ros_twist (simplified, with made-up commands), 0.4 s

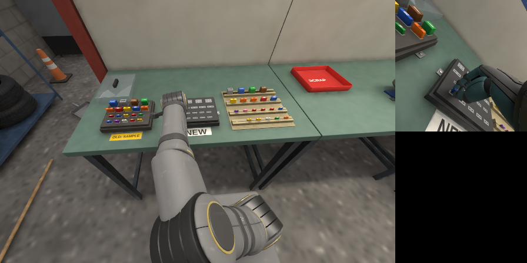R 462 190 56, 11 -2 -99, 99 -8 11, 0, tips 12 33 104, 20 46 105, 6 47 105. Base. Camera 14 153 504, 62 -5 -78, -8 -100 0

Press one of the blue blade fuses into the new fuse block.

twist: {linear: {x: -0.001, y: -0.002, z: -0.003}, angular: {x: 0.00, y: 0.00, z: 0.00}}
gripper: {position: 0.000}
thumb: {thumb_x: 0.000, thumb_y: 0.000, thumb_z: 0.000}
index: {index_x: 0.000, index_y: 0.000, index_z: 0.000}
middle: {middle_x: 0.000, middle_y: 0.000, middle_z: 0.000}
cmd_vel: {linear: {x: 0.000, y: 0.000}, angular: {z: 0.000}}
